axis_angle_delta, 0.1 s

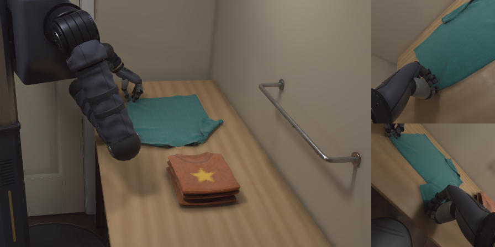R 255 -37 16, 2 0 -100, 99 -11 2, 7, tips 16 34 124, 21 56 126, 4 58 125, -13 56 122, -28 56 110. L 454 205 16, 2 -1 -100, -91 41 -2, 5, tips 15 -36 125, 21 -56 126, 4 -56 125, -13 -52 122, -28 -56 109. Camera -372 -1442 864, 49 74 -46, 85 -52 7

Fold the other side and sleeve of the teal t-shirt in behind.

right position: 0.2 0.0 -0.3; rotation: -0.39 0.92 0.04 0.3; gripper: 0.0; thumb: -0.1 0.5 0.0; index: 0.0 -0.6 0.0; middle: 0.0 -0.4 0.0; ring: 0.0 -0.6 0.0; little: 0.0 -0.6 0.0
left position: 0.1 0.0 -0.4; rotation: 0.44 0.89 -0.06 0.5; gripper: 0.0; thumb: 0.0 -0.5 0.0; index: 0.0 0.6 0.0; middle: 0.0 0.5 0.0; ring: 0.0 0.5 0.0; little: 0.0 0.5 0.0
